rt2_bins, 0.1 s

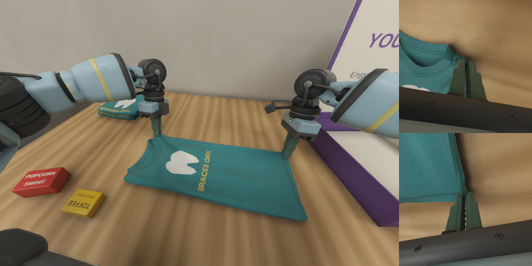R 571 -199 27, -28 0 -96, 96 0 -28, 4. L 572 249 27, -29 -1 -96, 95 -8 -29, 5. Base. Head 12 42. Camera 242 18 360, 73 16 -67, 21 -98 0

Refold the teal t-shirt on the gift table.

0 128 128 128 128 128 128 250 128 128 128 128 128 128 240 128 128 128 128 128
